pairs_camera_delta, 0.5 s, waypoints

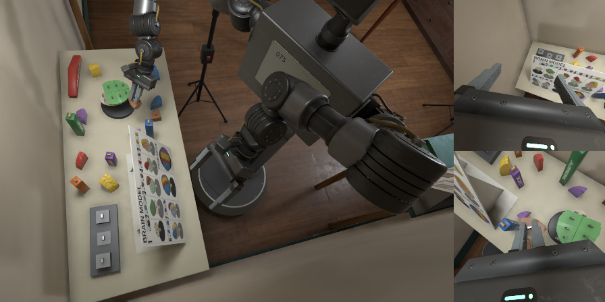R -366 -209 1053, -43 73 53, -86 -52 1, 11. L -53 83 645, -65 67 35, -45 -71 54, 110. Base. Camera 1955, 21 -38 -90

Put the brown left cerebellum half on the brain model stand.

R: position x=-148 y=-55 z=+23 rotation rx=-9.9 ry=+7.1 rz=+27.5 grip=-11 | L: position x=+0 y=+0 z=+0 | base forward=+0 left=+0 turn_left=+0.0
